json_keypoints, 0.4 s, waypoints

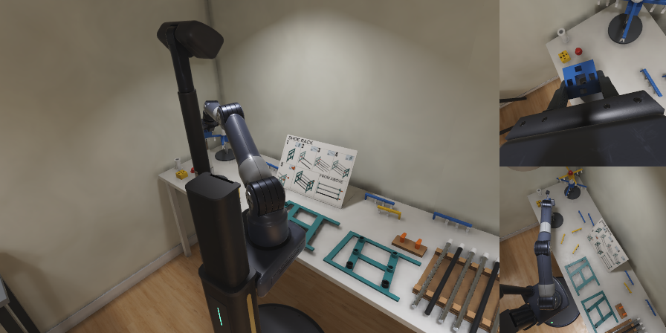R 435 687 337, 19 58 -79, 95 -31 0, 53. Base. Camera -598 -523 960, 66 58 -48, 62 -78 -10
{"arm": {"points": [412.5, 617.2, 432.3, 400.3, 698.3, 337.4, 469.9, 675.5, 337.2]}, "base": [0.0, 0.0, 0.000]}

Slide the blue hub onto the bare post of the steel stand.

{"arm": {"points": [410.9, 616.9, 393.1, 403.3, 696.5, 298.2, 463.8, 676.7, 298.0]}, "base": [0.0, 0.2, 0.000]}
